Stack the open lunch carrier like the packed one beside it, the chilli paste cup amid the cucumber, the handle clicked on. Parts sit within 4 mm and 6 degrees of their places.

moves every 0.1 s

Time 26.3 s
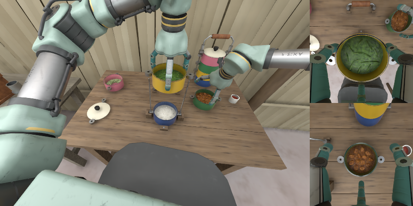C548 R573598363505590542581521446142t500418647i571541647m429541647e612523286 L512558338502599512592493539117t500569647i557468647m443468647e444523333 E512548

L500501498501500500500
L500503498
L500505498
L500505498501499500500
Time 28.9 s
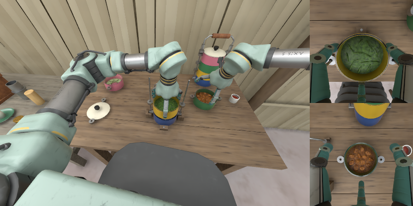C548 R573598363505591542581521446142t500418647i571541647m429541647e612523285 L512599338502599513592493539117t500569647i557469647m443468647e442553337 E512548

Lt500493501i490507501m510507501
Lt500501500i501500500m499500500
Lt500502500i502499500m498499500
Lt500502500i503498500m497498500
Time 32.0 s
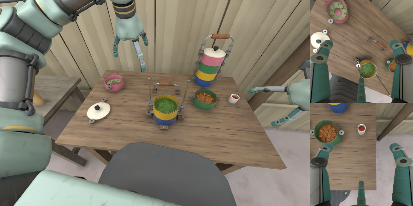C548 R613580322507587549582524448142t500418647i571541647m429541647e641529230 L477554367502595530550473583142t500582647i571459647m429459647e415525328 E512548

L440522547502465494500
L441527546501465495500
L444533544499465496500e488518499
L446537542498465497500
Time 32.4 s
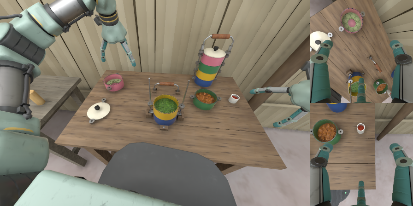C548 R614580321507587549582523448142t500418647i571541647m429541647e641529229 L458563383496595530511470595142t500582647i571459647m429459647e407532326 E512548

R499498499 L449543540498466499500
L452548537498468500500e506521508
L457553533498473501500e509525510
L463554529498478501500e510525508
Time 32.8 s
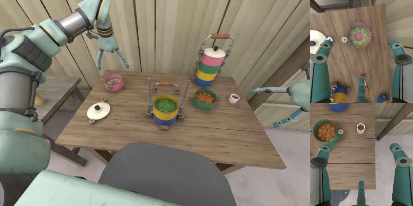C548 R614580321507587549582523447142t500418647i571541647m429541647e641529229 L443576395488596525479473594142t500582647i571459647m429459647e407538328 E512548

L470550523499485501500e509527507
L477543517500491501500
L484534512501495501500
L489526508
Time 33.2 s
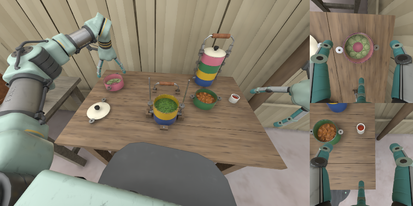C548 R614580321507587549582523447142t500418647i571541647m429541647e641529229 L432593403482596520463474589142t500582647i571459647m429459647e409545329 E512548

L493516504
L496507501500500500500
hold
L499499499
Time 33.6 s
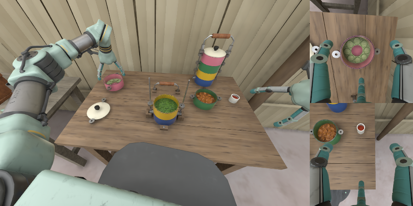C548 R614580321507587549582523447142t500418647i571541647m429541647e641529229 L431598404482596520462474589142t500582647i571459647m429459647e409548330 E512548

hold
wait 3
R499498499 L501499499
hold
hold
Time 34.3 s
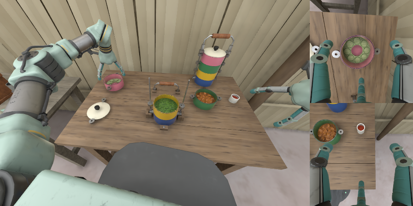C548 R614580321507587549582523447142t500418647i571541647m429541647e641529229 L431598405482596520462474589142t500582647i571459647m429459647e410548330 E512548

R499498499
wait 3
R500498498501501500500
R502498497
R505498495501502500500
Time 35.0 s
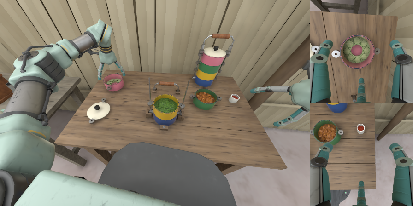C548 R614579321507586550582524447142t500418647i571541647m429541647e641529228 L431598405482596520462474589142t500582647i571459647m429459647e410548330 E512548

R508497494500502500500
R510497493500503499500e500498495
R513496492500504499500e500497493
R514497491501505499500e500498491
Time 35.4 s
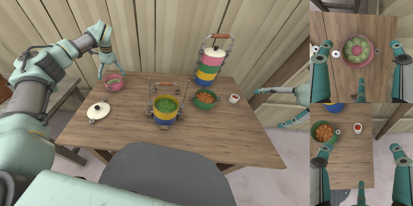C548 R617579319509586549580523445142t500418647i571541647m429541647e641530226 L431598405482596520462474589142t500582647i571459647m429459647e410548330 E512548

R516497489501506500500e501502488
R517498488501506500500e501503487
R518498486501506501500e501505485
R519499485501507501500e501506485
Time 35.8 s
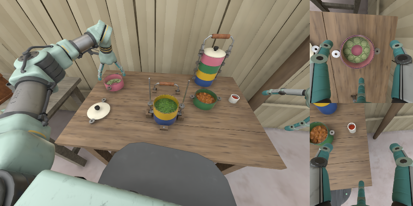C548 R622579316512586550577524440142t500418647i571541647m429541647e642531221 L431598405482596520462474589142t500582647i571459647m429459647e410548330 E512548

R519500485501507502500e501508485
R518501485501507502500e501509485
R517503485500507502500e501510486
R515504485500507503500e501512487
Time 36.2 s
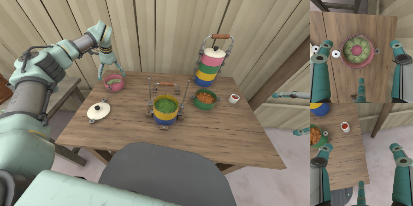C548 R629580311514586550571527434142t500418647i571541647m429541647e642535215 L431598405482596520462474589142t500582647i571459647m429459647e410548330 E512548

R513506486501507503500e501514488
R511507488501506504500e501515490
R508509490501505504500e501516492
R505510491501504505500e501519494
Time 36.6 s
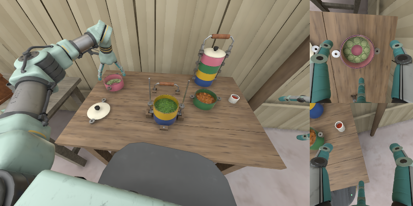C548 R633582308514586550565530430142t500418647i571541647m429541647e643542211 L431598405482596520462474589142t500582647i571459647m429459647e410548330 E512548

R501511494501504506500e501519498
R498511497501503506500e502520500
R495512499500501506500e502523503
R492512502500500505500
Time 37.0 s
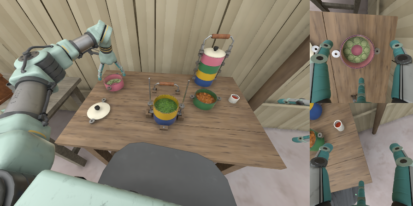C548 R633586307510586550560535428142t500418647i571541647m429541647e643549210 L431598405482596520462474589142t500582647i571459647m429459647e410548330 E512548

R489511505500499505500
R485509508501498504500e502520514
R482507511501497504500e501511516
R480505513501496503500e501507518
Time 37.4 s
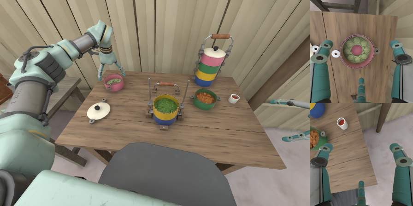C548 R629590310504586550559539429142t500418647i571541647m429541647e643556214 L431598405482596520462474589142t500582647i571459647m429459647e410548330 E512548

R478503515500495502500e501515524
R477501517500494501500e500512530
R477498518500494500500e500509530
R477496519500494500500e499505532
